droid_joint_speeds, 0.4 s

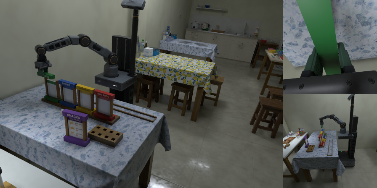R joints 29 50 57 0 74 -119, 581 -285 256, -1 0 -100, 100 1 -1, 32. Torso joints 553. Base. Camera 1617 1017 839, -83 -36 -42, -43 90 8

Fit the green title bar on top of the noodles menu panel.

[0.00, -0.08, 0.16, 0.00, -0.08, 0.00, 1.00, 0.000, 0.000, 0.000, 0.000]
